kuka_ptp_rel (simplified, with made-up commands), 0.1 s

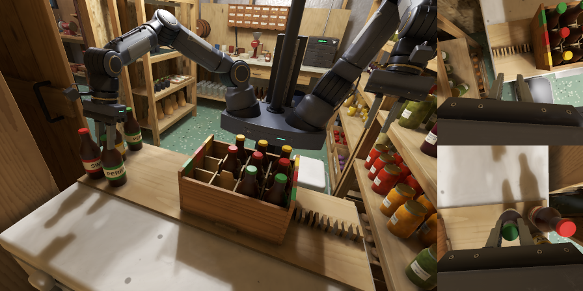R joints 39 46 40 66 -50 62 3, 611 -413 165, 26 0 -97, -1 -100 0, 26. L joints -13 -2 -13 110 -17 53 -12, 422 268 296, 33 -9 -94, -27 -96 0, 23. Torso joints 582. Base. Camera 979 63 500, -80 -28 -53, -36 93 5

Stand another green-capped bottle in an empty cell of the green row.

R: PTP_REL {A1 -0.30, A2 -0.59, A3 0.18, A4 -0.45, A5 0.44, A6 0.92, A7 -0.23}
R: GRIP(0.3)
